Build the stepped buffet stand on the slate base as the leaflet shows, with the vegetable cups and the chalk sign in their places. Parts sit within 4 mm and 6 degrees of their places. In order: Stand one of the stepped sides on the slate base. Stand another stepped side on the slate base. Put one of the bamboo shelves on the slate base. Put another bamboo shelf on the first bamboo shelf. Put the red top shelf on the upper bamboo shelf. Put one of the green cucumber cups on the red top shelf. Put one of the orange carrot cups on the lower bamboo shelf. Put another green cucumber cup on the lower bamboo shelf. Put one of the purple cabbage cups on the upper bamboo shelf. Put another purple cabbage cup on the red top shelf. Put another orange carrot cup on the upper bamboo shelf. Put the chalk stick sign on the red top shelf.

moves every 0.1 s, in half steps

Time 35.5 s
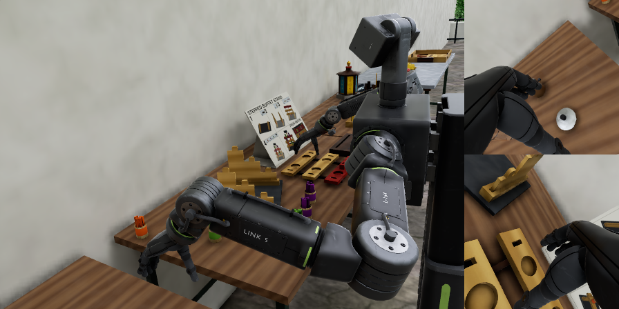C522 R569660641493599511402491519080t512493604i518585605m504586605r489586602l477585587e657588605 L461622403500600500591500458081t513510603i518411604m503410605r489410602l476412586e549599372

R563520522487546494500
R563520522487546494500
R560524522488544496500
R555526520490540495500
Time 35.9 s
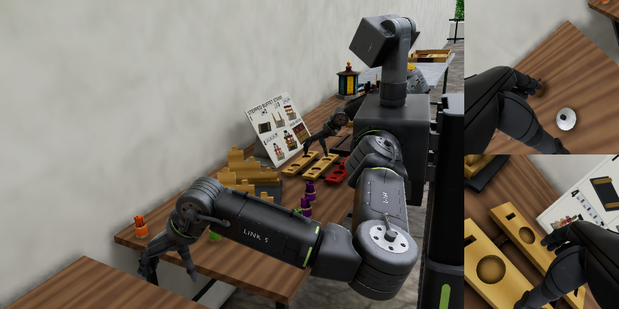C522 R580664644498600504411496546080t512493604i518585605m504586605r489586602l477585587e660586603 L461622403500600500591500458081t513510603i518411604m503410605r489410602l476412586e549599372

R540530515492528495500
R525530510495518496500
R512522504
R506512501
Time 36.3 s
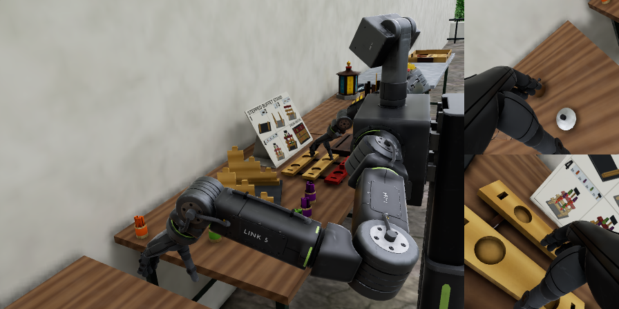C522 R585669646500600500418500557080t512493604i518585605m504586605r489586602l477585587e660586603 L461622403500600500591500458081t513510603i518411604m503410605r489410602l476412586e549599372

hold
hold
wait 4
R499500498
hold
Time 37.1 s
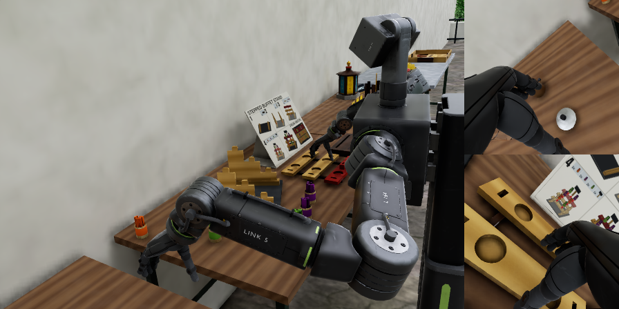C522 R585669646500600500418500557080t512493604i518585605m504586605r489586602l477585587e660586603 L461622403500600500591500458081t513510603i518411604m503410605r489410602l476412586e549599372

hold
hold
R502520499t500503500i500497500m500497500r500497500l500498501
R502542499t500505500i500495500m500495500r500495500l500496502
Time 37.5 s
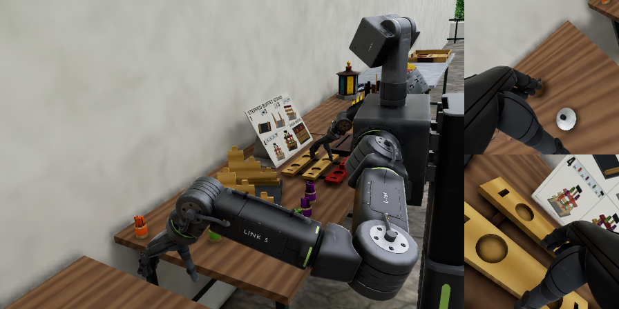C522 R585671646501600500418500557076t512495605i518583605m504584605r489585602l477584588e660586604 L461622403500600500591500458081t513510603i518411604m503410605r489410602l476412586e549599372

R500550500499500503500t500505500i500495500m500495500r500495500
R501544502t500505500i500495500m499495500r500495500l500497501
R500526500t500505500i500495500m499495500r500495500l500497501
R502512499t500505500i500495500m500495500r500495500
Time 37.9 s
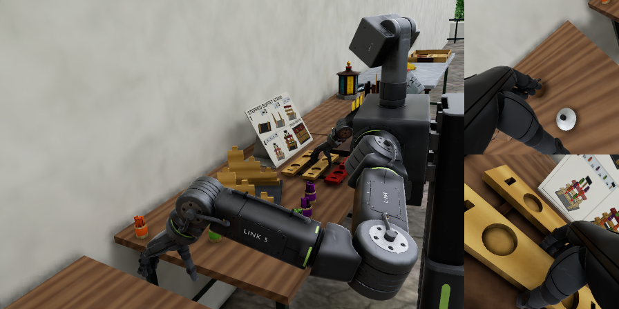C522 R585678646499600500418500557063t512501605i518576605m503578605r489578602l477579590e656589606 L461622403500600500591500458081t513510603i518411604m503410605r489410602l476412586e549599372

Rt500505500i500495500m500495500r500495500l500495502
Rt500505500i500495500m500495500r500495500l500490502
Rt500505500i500495500m500495500r500495500
Rt500499500i500501500m500495500r500495500
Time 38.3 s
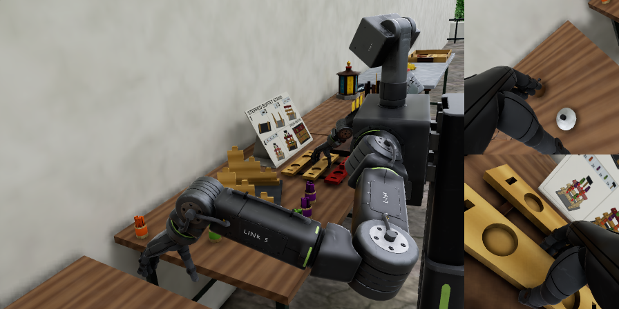C522 R585678646499600500418500557055t512504604i518572605m503573605r489572602l477569592e656589606 L461622403500600500591500458081t513510603i518411604m503410605r489410602l476412586e549599372

Rt500507500i500497500m500499500r500495500
Rt501524498i500489500m500496500r500498500
Rt503539492i500481498m500492499r500496500
Rt503541489i499480497m500490498
Ri499478496m500488498r501494500l500499500
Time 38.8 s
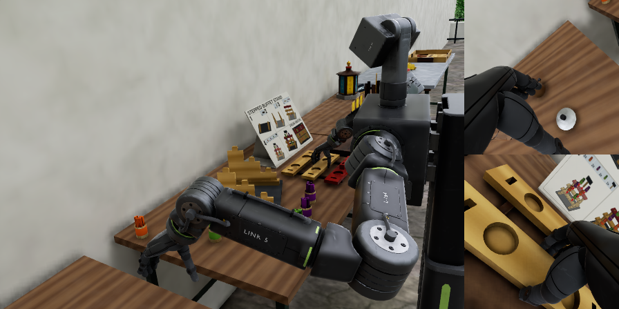C522 R585678646499600500418500557052t513508605i518572605m503572605r489572602l477569592e656589606 L461622403500600500591500458081t513510603i518411604m503410605r489410602l476412586e549599372

Ri499477496
hold
hold
R500486500
R498468497
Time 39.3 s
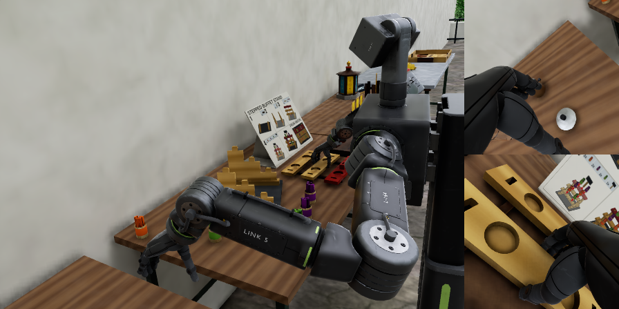C522 R585678646499600500418500557052t514508605i517572605m503572605r489572602l476568592e656589606 L461622403500600500591500458081t513510603i518411604m503410605r489410602l476412586e549599372

R481446481500496500500
R464432464500492500500
R440436441500486500500t501538489
R423450425500482500500
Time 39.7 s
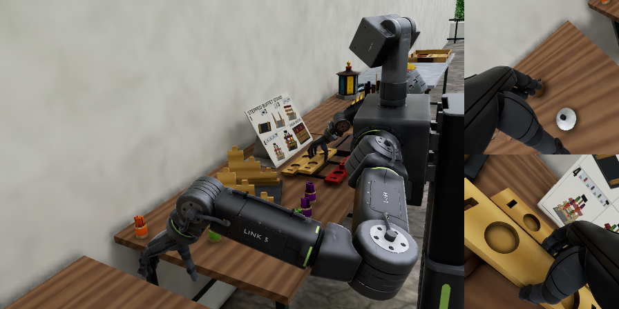C522 R579668641500600500416500554052t514508605i517572605m503572605r489572602l476568592e659587604 L461622403500600500591500458081t513510603i518411604m503410605r489410602l476412586e549599372

R413464417500480500500
R411470414500480500500
R411470414500480500500
R410470412500480500500t500538489i501477496m501487497
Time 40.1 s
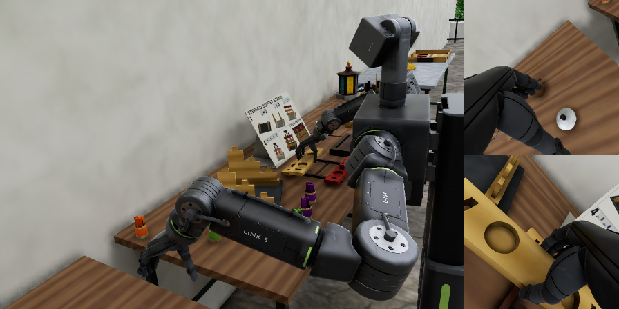C522 R564663627500600500410500544052t513508605i517572605m503572605r489572602l476568592e653589607 L461622403500600500591500458081t513510603i518411604m503410605r489410602l476412586e549599372

R410470412499480503500
R410472412499480503500
R410472412498480501500
R410470412500480500500
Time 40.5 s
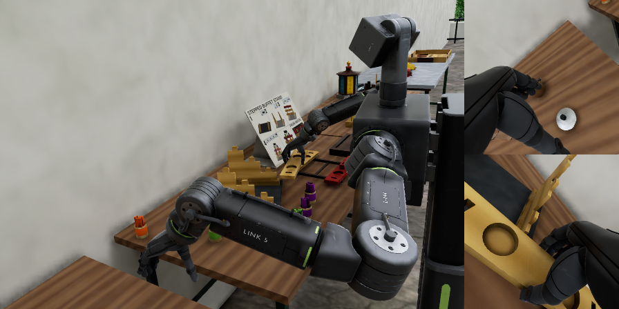C522 R548658612500600500406500533052t512507604i518571605m503572605r490572602l476568592e643593613 L461622403500600500591500458081t513510603i518411604m503410605r489410602l476412586e549599372

R410470412500480500500e406518527
R411470414501480502500
R411470414499480503500
R412474415498480501500
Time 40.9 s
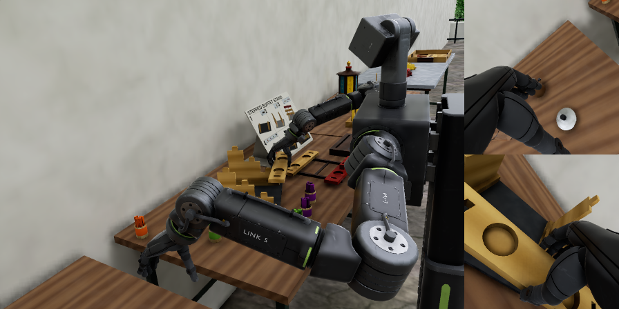C522 R533653597500600500402500522052t512507604i518571605m503572605r490572602l476568592e626596616 L461622403500600500591500458081t513510603i518411604m503410605r489410602l476412586e549599372

R422494426498482501500
R434516442500486500500
R457528465
R479530485
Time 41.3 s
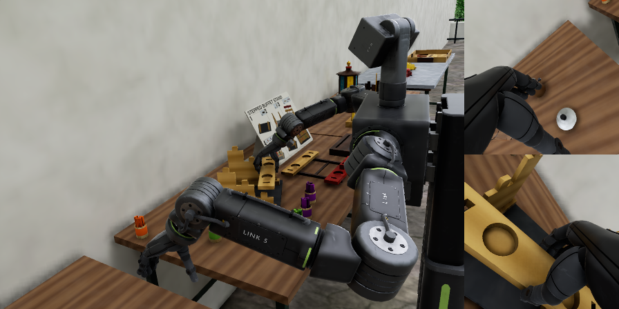C522 R520654586500600500401500513052t512507604i519571605m503572605r490572602l476568592e611599617 L461622403500600500591500458081t513510603i518411604m503410605r489410602l476412586e549599372

Rt503540489i499478497m501488498
R500508500
hold
hold
